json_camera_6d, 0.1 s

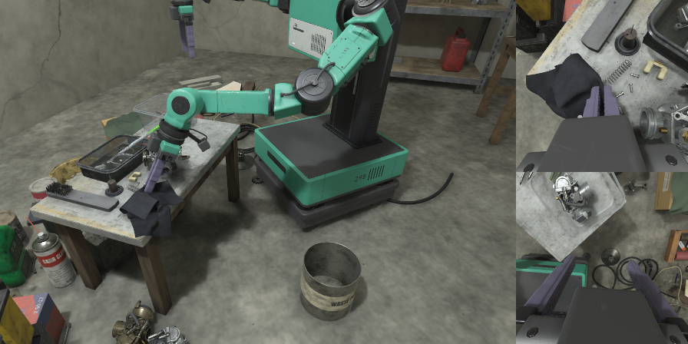R -233 -406 1080, 0 82 57, -43 -52 74, 80. L -269 35 799, -46 82 33, -36 -51 78, 6. Camera 834, 0 -82 -57
{"right": {"position": [-0.233, -0.406, 1.080], "rotation": [-0.903, 0.245, -0.354, -0.430, -0.516, 0.741], "gripper": 0.080}, "left": {"position": [-0.269, 0.035, 0.799], "rotation": [-0.810, -0.247, -0.531, -0.357, -0.511, 0.782], "gripper": 0.006}}

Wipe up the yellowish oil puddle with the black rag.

{"right": {"position": [-0.233, -0.406, 1.080], "rotation": [-0.903, 0.244, -0.354, -0.430, -0.515, 0.741], "gripper": 0.080}, "left": {"position": [-0.266, 0.033, 0.802], "rotation": [-0.811, -0.247, -0.531, -0.357, -0.511, 0.782], "gripper": 0.007}}
